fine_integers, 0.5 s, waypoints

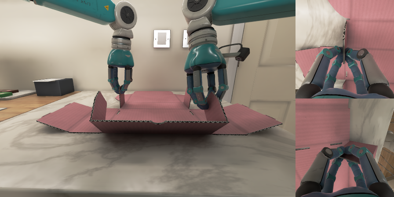R 450 -95 59, -27 -10 -96, -73 67 14, 2, tips 0 -7 123, 8 0 122, 0 8 122, -9 0 123. L 573 143 63, 1 8 -100, 76 -65 -4, 2, tips 0 7 123, 9 0 123, 0 -8 124, -8 0 122. Base. Head 6 15. Camera 170 10 144, 96 10 -26, 10 -99 0
45017,-9526,5925,11759,-25947,-372,206,0,-708,12330,755,0,12244,0,838,12178,-854,0,12296,57340,14333,6320,-27911,-12887,-688,222,0,738,12322,859,0,12310,0,-824,12355,-778,0,12245,0,0,0,1031,2610

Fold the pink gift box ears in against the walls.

47205,-9493,2889,11647,-25767,-323,0,0,247,11796,-638,0,11549,0,-248,11585,568,0,11574,54542,14093,5741,-28610,-12882,-5500,0,0,-310,11746,-534,0,11522,0,683,11510,430,0,11563,6,0,3,1033,2610
